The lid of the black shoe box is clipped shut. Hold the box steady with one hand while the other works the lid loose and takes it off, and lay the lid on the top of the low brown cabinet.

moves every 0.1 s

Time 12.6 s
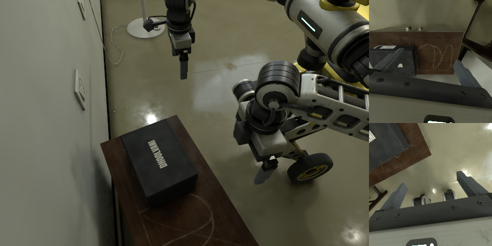C552 R499629408500600500477500597110e525584475 L539621318500600500524500403110e607576299

R500500500500500500460 L500500500500500500460
R499504499499499501460 L498506500497502501460
R498510498498497502468 L496516499493506504460
R497518496497495503500 L494524499490509505480
R495523494495493505500 L492528498488510507500
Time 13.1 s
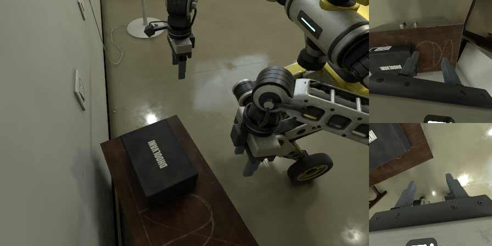C552 R498634407496600496471503596066e524586476 L537628318494599489515490402050e608578299

R494528493494491507500 L490530498486511508500
R493531492493490508500 L490529498486511508500
R493532491493490508500 L490527498486511507500
R493530492493490508500 L490526498486512507500e496504500
R494528492492489508500 L490525499486512508500e495503501
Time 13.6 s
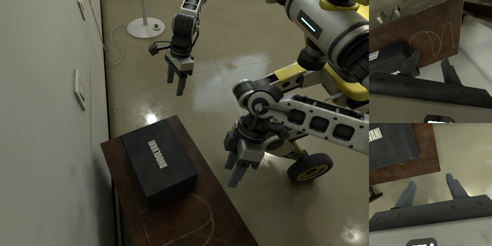C552 R494650402484597482453508588066e523595481 L531643317475591467497465406050e606582298

R494527492492489508500 L490523499486511508500
R495526491493490508500 L489522499486511507500e491512500
R495524491493490508500 L489521498486512507500e494516498
R495523492492489508500 L489520499486512508500e492516500
R495522492492489508500 L489518499486511508500e494519499
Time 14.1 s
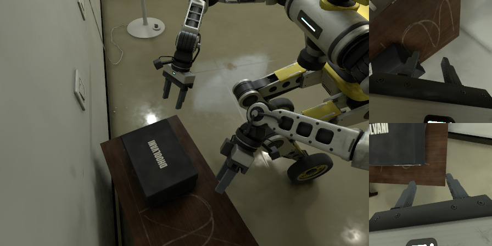C552 R492662398476591466437511577066e524604486 L526654316457577454486443419050e602588298

R496520492493490508500 L489517499486511508500
R496518492493490508500 L489515499486512508500
R496517493492490508500 L489514500485512508500e495519500
R496516493492490508500e502508505 L489513500485511507500e495520501
R497514493493489508500e503513504 L489512499486511508500e497520502
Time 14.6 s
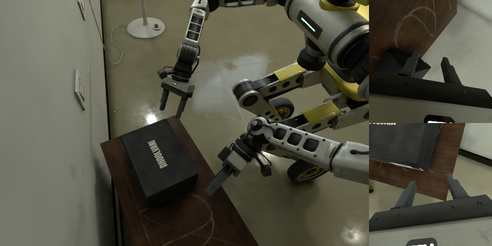C552 R489673394471580448420510560066e526612489 L520663316435554447480420443050e599598299

R497512492493489508500 L488510500486512508500e499520501
R497512493493490507500 L489510500486512507500
R497510493492490508500 L489509501486512508500e498516502
R498508494493490508500 L489508501486512508500e500517502
R499507494494491507500 L489507501486511508500e500516502
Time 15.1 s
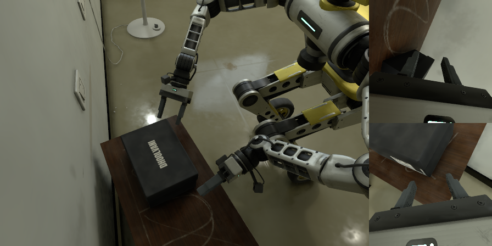C552 R488679390472568433409504542066e528619491 L514668316418530452483406470050e598607300

R499505495495493505500e499497498 L489505501486511508500e501517502
R500504496496494504500e497493496 L489505502486512507500e500515503
R499501497497495503500e497492496 L490503501487511506500
R500501498497496502500e498492496 L492502501489509506500
R500501498498498502500 L495501501493505504500
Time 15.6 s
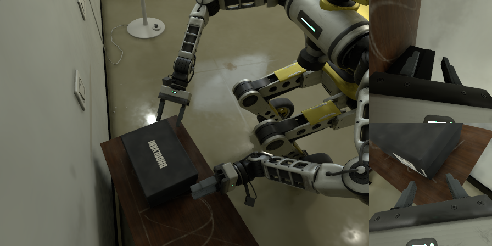C552 R488680388474562426406501534066e527616490 L509670317408511463491401493050e597614301

hold
R500500500
L500501499500500500500
hold
L500500500
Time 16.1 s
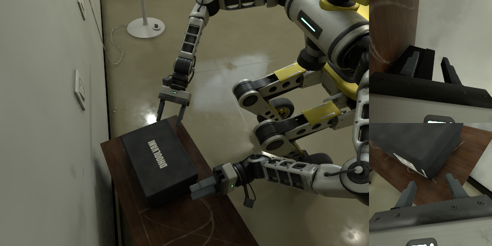C552 R488680388474561426406500533066e527616490 L508670317407509464492400496050e596615301

R499500494e498496492 L497499504498501500500
R496500485e496492482 L491498510494503500500e497507503
R495500480e495489475 L488499513491504501500e495510505
R496501482e495485473 L489499512491504501500
R496500485e496482474 L491498510493503501500
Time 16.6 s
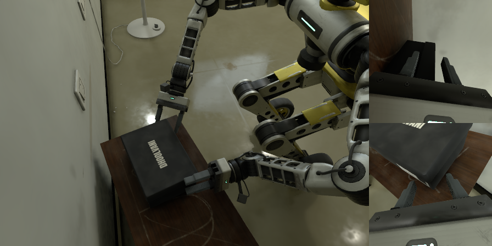C552 R486680380474561425406500533066e525611480 L504670322405504469493401509050e594617303

R497500489500500500494e498484478 L493499507495502500500
R498499492e499487482 L495499506497501500500
R500499494e500489488 L497498505
R502501496e499495491 L498499505
R504500496500500500496e500502498 L497498506e497501501
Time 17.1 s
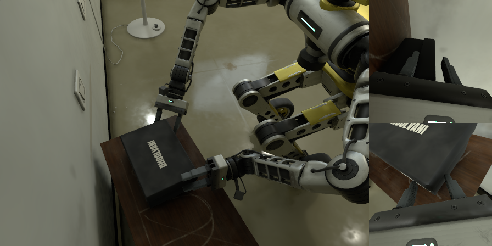C552 R485680377473561426406500533061e524605472 L502669324405502469494401513050e591618305

R506500495e500506501 L497499507e497502501
R506500494e501505500 L497500508e496500501
R506500494e500503498 L497500508502502498500e497500501
R506500494e500501498 L496500507504503495500e500494498
L496500507506503492500
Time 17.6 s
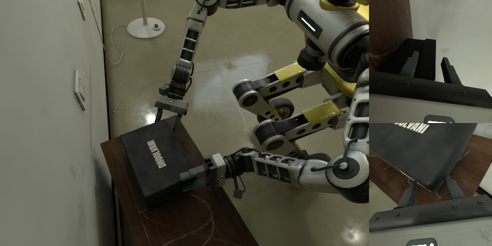C552 R485680377473562427406499534058e524606473 L501669324405508468488401511051e591617305

L496500507507502491500
L497500507506502493500
L498500507504503496500
hold
hold
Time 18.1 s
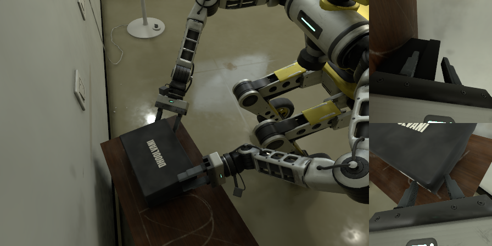C552 R485680377472562427406499535058e524607473 L500669324407518469479402507051e592614303

R507500494499498499504
R505501495499498499503e499485486 L500499503503506500500
R501500498e500477480 L501499499504511499500
R500500500 L501497498503515500500
L500496499501517503495
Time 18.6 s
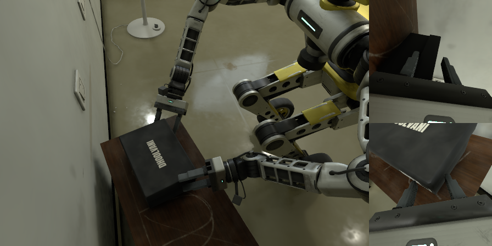C552 R485680377474561426406500533061e524600467 L501668324403518485481402507050e597611300

R500500500 L500496499499518504500
Re500504504 L501497500497518504494e508499497
L501498500497518504500
L500499501497517503489
R500500499 L501500500498511502500
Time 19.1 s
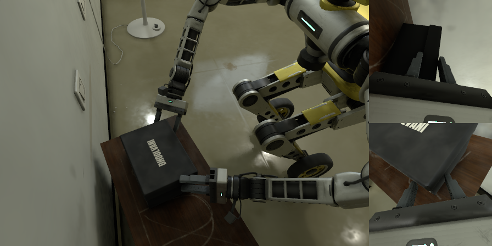C552 R485680377474561425406500533061e524601468 L501667324402512515491402516035e603610298

L501501500
hold
L500500500499500500493
L500498500499500500504
R499500499 L500495499501500501500
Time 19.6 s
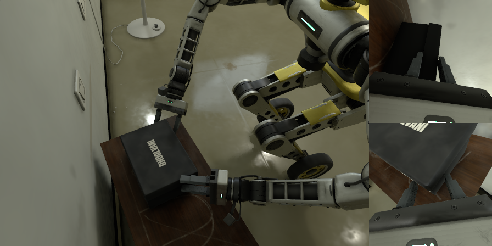C552 R485680377474561425406500533061e524601467 L501667324402511517492402516035e603610298

L500492498502500501500
L500489498503500502500
R500500500 L500486499503500502500
L500484500
R500500499 L500484500502500501500
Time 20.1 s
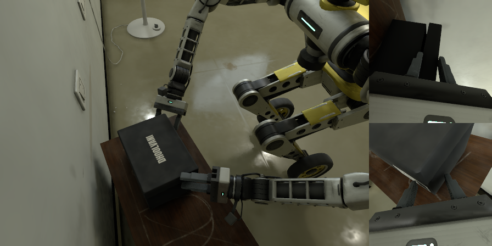C552 R485680376474561425406500533061e524600467 L501661323402508517494401512035e606608297

L501486499
L500492500
L500497500
hold
hold
R501499503500500500540 L508500497500495500500
